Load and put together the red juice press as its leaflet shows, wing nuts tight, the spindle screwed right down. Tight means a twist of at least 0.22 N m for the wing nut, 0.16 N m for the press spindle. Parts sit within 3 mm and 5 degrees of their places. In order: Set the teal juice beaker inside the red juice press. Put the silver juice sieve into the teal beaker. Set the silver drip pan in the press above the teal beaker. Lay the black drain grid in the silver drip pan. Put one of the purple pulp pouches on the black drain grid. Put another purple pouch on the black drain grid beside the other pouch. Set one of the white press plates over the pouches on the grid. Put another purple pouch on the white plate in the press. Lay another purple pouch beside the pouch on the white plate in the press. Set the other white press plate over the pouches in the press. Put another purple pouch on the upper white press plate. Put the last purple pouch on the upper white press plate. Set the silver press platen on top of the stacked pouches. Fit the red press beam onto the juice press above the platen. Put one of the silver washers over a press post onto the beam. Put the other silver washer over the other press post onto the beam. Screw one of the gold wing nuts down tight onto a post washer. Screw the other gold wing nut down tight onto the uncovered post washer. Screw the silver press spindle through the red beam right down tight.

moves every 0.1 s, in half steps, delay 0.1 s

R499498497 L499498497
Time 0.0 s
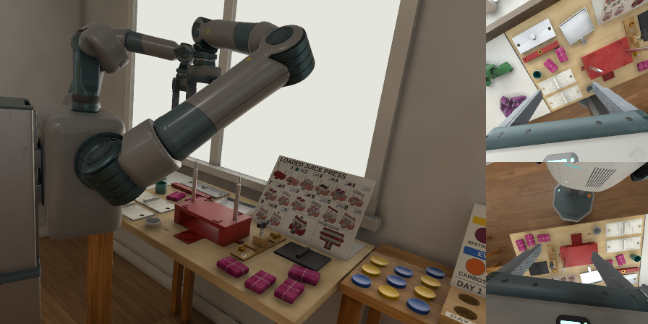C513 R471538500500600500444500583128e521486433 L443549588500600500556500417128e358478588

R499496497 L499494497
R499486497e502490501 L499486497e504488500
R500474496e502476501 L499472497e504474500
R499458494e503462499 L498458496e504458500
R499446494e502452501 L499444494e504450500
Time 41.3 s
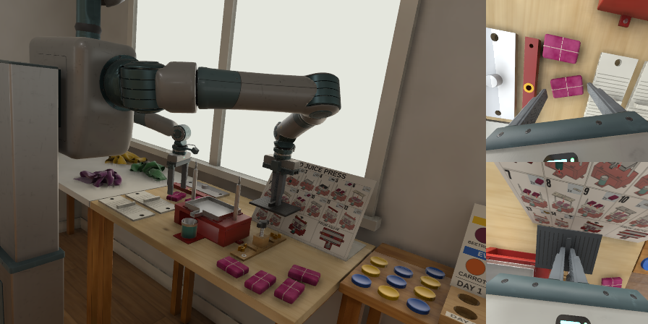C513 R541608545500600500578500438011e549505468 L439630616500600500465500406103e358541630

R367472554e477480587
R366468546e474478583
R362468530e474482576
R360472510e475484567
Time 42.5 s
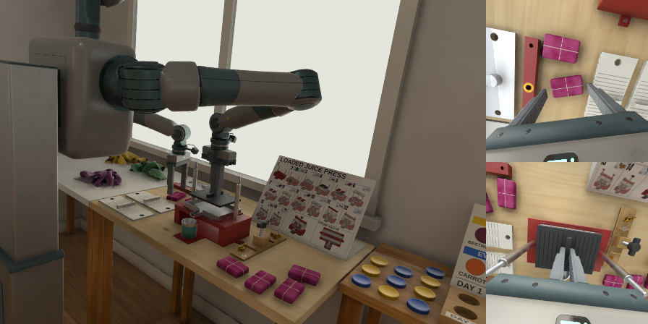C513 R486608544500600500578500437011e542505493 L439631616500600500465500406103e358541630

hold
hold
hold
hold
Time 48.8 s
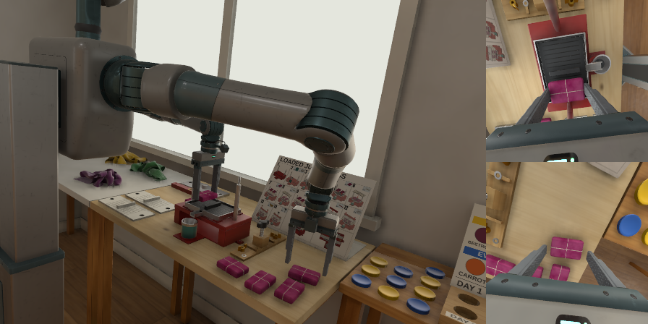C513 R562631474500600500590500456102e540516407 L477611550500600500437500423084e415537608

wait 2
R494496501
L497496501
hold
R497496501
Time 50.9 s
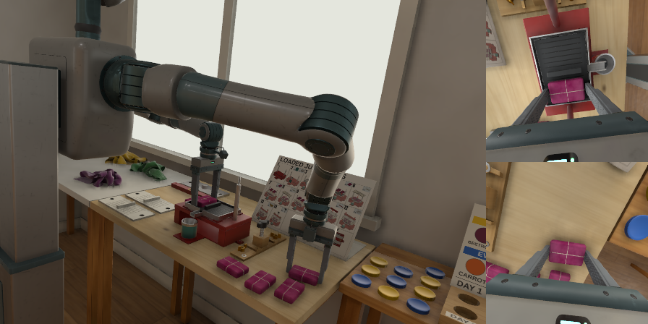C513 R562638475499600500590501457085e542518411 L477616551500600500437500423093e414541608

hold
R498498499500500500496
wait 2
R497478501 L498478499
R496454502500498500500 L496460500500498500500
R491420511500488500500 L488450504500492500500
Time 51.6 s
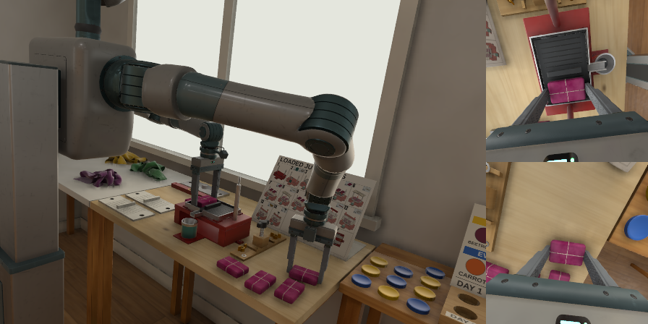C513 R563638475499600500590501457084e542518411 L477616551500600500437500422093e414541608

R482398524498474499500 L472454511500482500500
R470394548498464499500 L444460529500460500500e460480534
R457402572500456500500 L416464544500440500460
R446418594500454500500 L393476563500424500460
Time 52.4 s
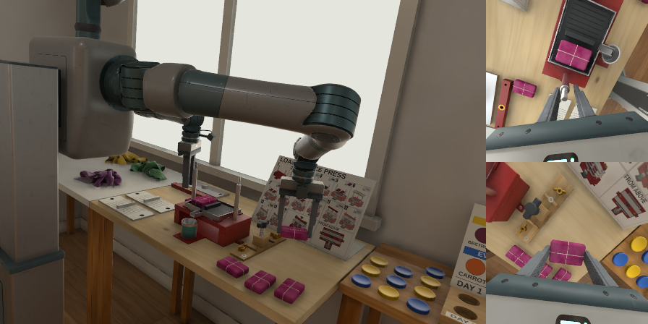C513 R552612495500600500600500493084e544512417 L456606564501600500488500401034e393538622

R433484619500454500500e526490625 L391538588499408502500
R428488620502454501500e521490633 L395546590502414501500
R426490619502454501500 L396554588502422501500
R421486616502456501500 L396558584502430501500
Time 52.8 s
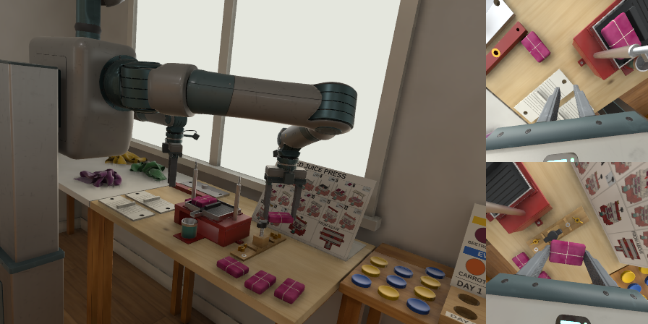C513 R542609515500600499598500519084e549510436 L438612578500600499539499408034e369543628

R417482611500456500500 L398560578500438500500e363516500
R411474602500456500500 L411554565500448500500e386510495
R404470594500456500500 L429548550500460500500
R393470577502456501500e486482609 L456546529500476500500
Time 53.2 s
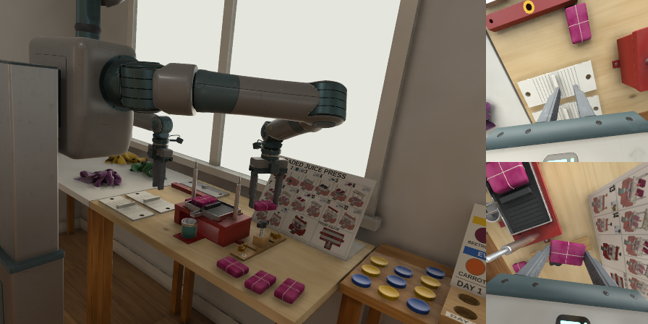C513 R529607534500600499590500543084e550509457 L422622591500600499570499429034e346546629

R384478555502456501500 L477546514
R379492517502456501500 L493534503
R380508482500458500500
R394520455500466500500
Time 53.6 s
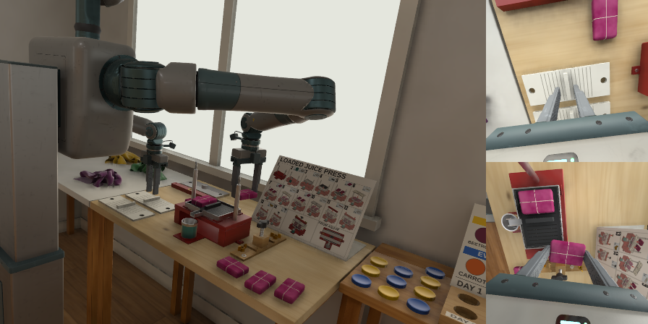C513 R511603544500600500576500565084e548507473 L416629595500600499577499437034e338548627

R415526447500474500500
R446530457501484503500e497520508
R472532473499490502500
R489524488
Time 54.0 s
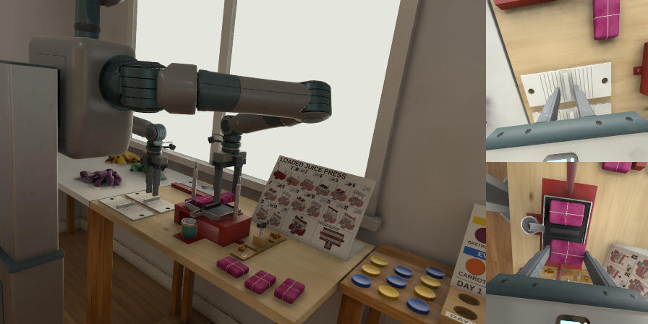C513 R496607537501600500564500577084e547510477 L416630595500600499577499437034e339549627

hold
L498498499
R499500497
hold
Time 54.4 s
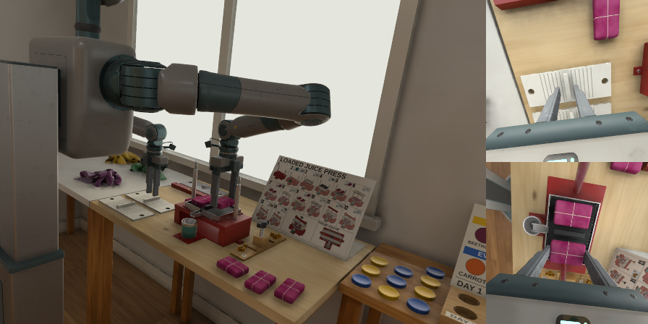C513 R495610536500600499563500578084e547511478 L416630595500600499577499437034e339549627

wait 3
R501498498 L501498498
hold
R500498496
hold
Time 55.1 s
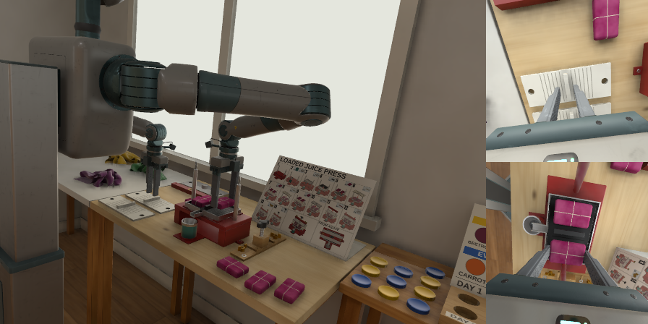C513 R495611536500600499563500578084e547512477 L417630595500600499577499436034e339549627

hold
R498498499
hold
R498506499 L499506497
R497516498 L498518496502500501500
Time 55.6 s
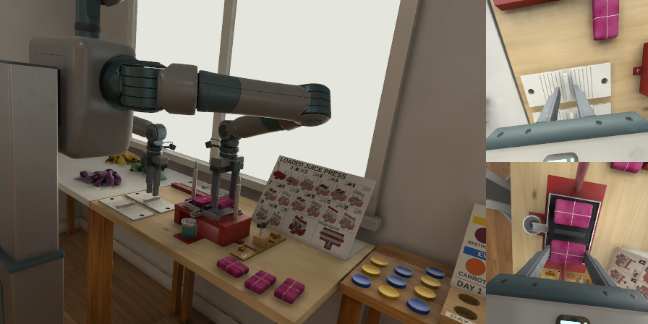C513 R495611536500600499563500578084e547512477 L417630595500600499577499437034e339549627

R497526498502500501500 L499530494
R497530498 L498536496
R498524499 L499532497
hold
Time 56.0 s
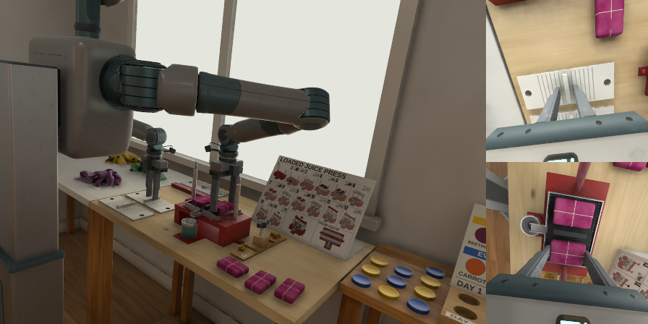C513 R495615536500600500563500578084e547514477 L417635595500600500577500437034e339551626

hold
hold
R498500499500500500510 L499500497500500500466
R498500499500500500509
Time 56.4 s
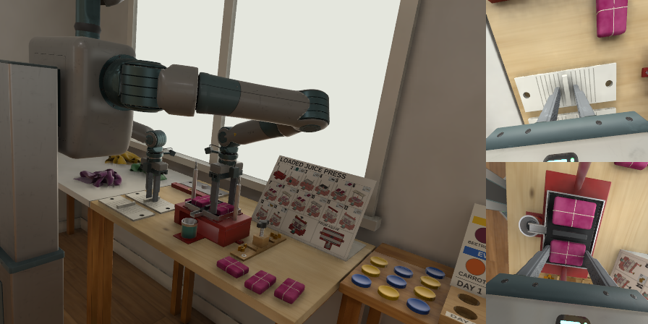C513 R495616536500600500563500578084e547516478 L417636595500600500577500437034e339552626

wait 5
R499498497
hold
hold
R498480499 L498478499
R499462497 L499456497
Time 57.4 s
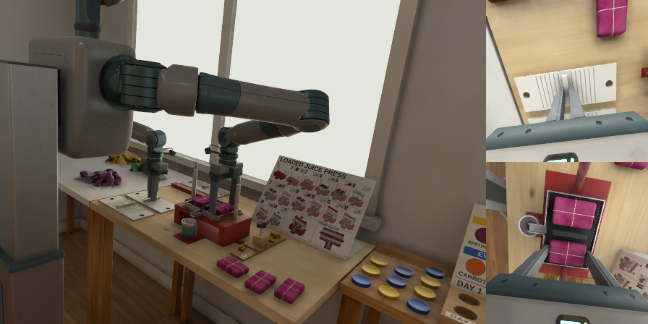C513 R495616536500600500563500578093e547516478 L417637595500600500577500437012e340552626

R505452492 L503428495
R513454480 L511408490e517458518
R532460456e513468442 L518386486e528448522
R552464431500498500500 L526370481e539440524
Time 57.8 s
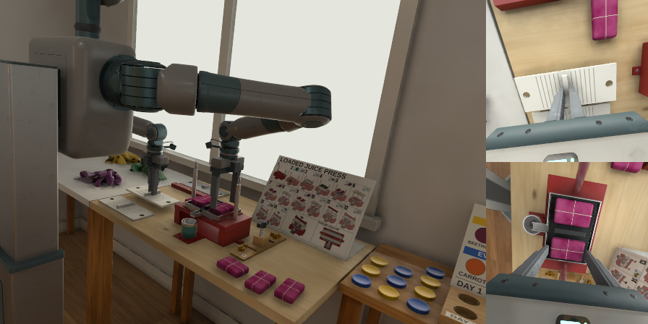C513 R496609535500600500563500578093e548511473 L418625594500600500577500437012e341546628

R564474408 L529360476e550436522
R566484390500498500509 L534358472e558436520
R560498380500498500500 L538360469e567432518
R555510374 L542362467e576428514
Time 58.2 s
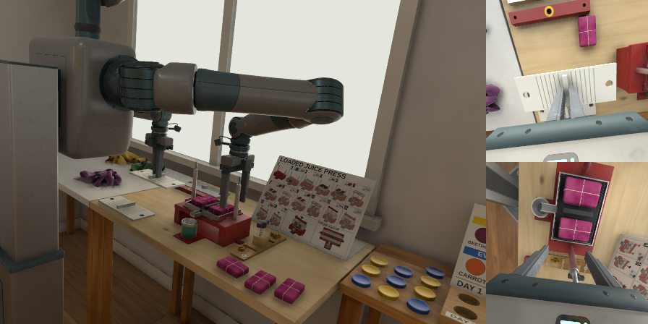C513 R505605522499600500562500579100e550508456 L422606591500600500577500437012e347538631

R549516375498498499500 L547366463
R546522373498498499500 L555372457
R543522374498496499500 L569386446
R541522370 L582404436e623424487
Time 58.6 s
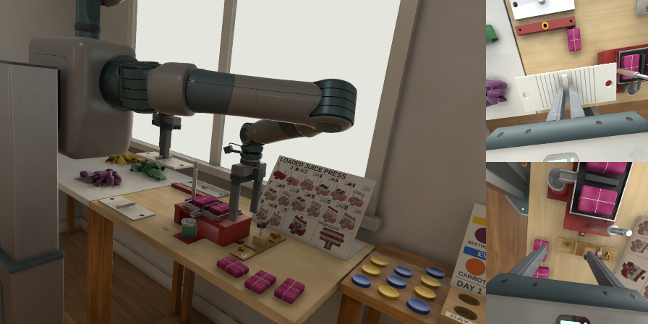C513 R514608502500600500561500579102e548510430 L430584585500600500577500437012e360527633

R541524373 L597430426e635422476
R541528373500498500500 L608452421e640438464
R542536375 L615470421e639460454
R540544382 L618480423
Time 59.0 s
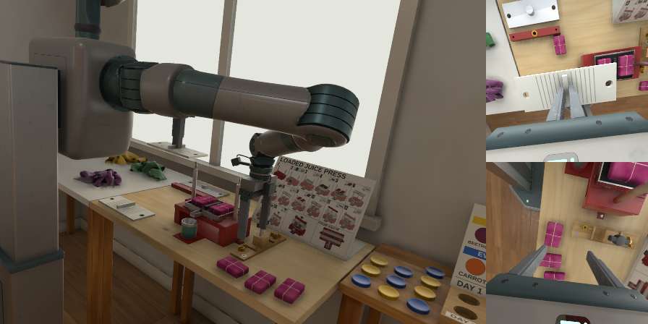C513 R521612481499600500560500580102e539514403 L445571574499600500577501437012e382515629

R534560396499498497500 L620486424
R525572419 L621492422
R516574448 L617498417
R507566474 L610506413
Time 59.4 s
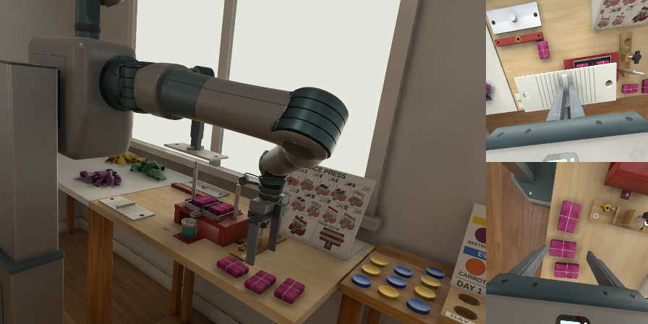C513 R527622463500600501559500581102e528516387 L465568561499600500577501437012e405511619

R501544491 L596510414
L577516421
R496504500500500500500 L549522443
L526528466
